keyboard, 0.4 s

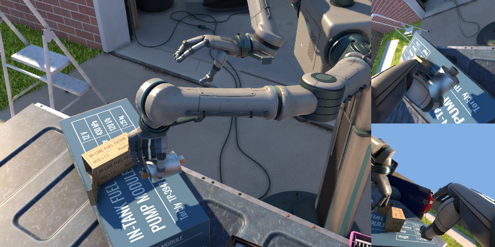R -13 594 902, -73 59 -34, -63 -77 0, 77, tips 15 2 122, 21 94 121, 4 94 123, -12 94 120, -28 94 103. L -105 699 661, -4 94 -34, 38 -30 -88, 49, tips 15 -15 122, 21 -79 123, 4 -79 123, -12 -73 120, -28 -74 107. Camera 948, -3 65 76, 100 5 0

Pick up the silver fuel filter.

L> d12 r19 w55 k1 q16 l4 x15
